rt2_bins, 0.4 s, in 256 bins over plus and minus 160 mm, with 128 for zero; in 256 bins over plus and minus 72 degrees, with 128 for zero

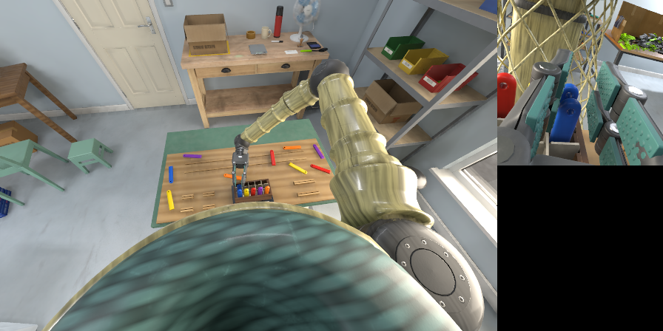R 483 -69 160, -95 31 -7, 31 95 0, 26. Base. Head -15 57. Camera 119 -19 848, 53 -14 -83, -26 -97 0

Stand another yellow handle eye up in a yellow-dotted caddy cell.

0 128 108 143 131 117 129 166 128 128 128 128 128
